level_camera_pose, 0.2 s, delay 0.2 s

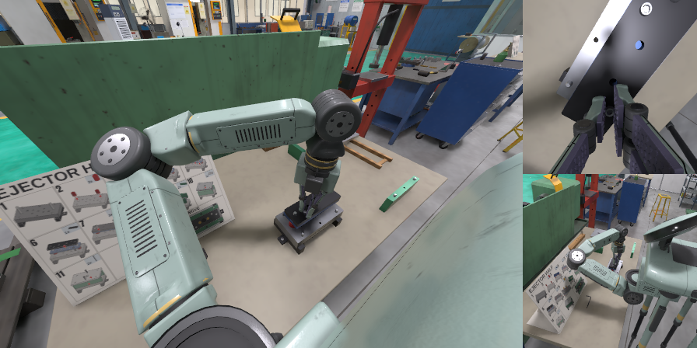R 118 370 278, -1 100 -2, 92 0 -39, 8. Base. Camera 504, 0 67 74, 100 0 0
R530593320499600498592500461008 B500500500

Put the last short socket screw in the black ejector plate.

R531593318498600500525500403006
